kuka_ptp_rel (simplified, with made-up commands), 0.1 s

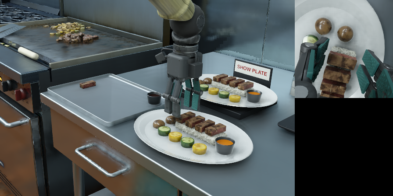R joints 104 34 32 65 -51 -53 -81, 905 -442 66, 0 0 -100, 100 4 0, 62. Torso joints 845. Camera 242 -1113 458, 58 72 -37, 78 -62 2

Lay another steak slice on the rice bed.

PTP_REL {A1 2.60, A2 0.77, A3 -0.92, A4 2.85, A5 -0.44, A6 -0.06, A7 1.12}
GRIP(101.9)
